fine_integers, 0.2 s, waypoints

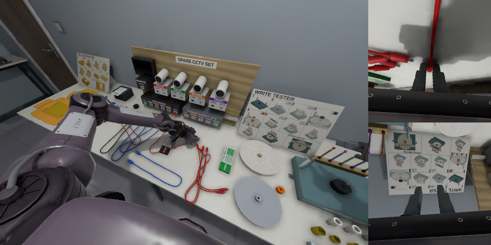R 553 -361 315, 76 20 -62, -26 97 0, 26. L 590 151 19, 47 -44 -77, 69 73 0, 11. Base. Head 24 46. Camera 129 32 657, 63 28 -72, 41 -91 0
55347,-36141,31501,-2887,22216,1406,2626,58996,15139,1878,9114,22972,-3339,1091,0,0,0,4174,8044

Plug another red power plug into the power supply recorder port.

55332,-36133,31512,-2885,22214,1410,2626,59052,15660,3874,8753,23096,-3202,0,9,-3,-1,4170,8044
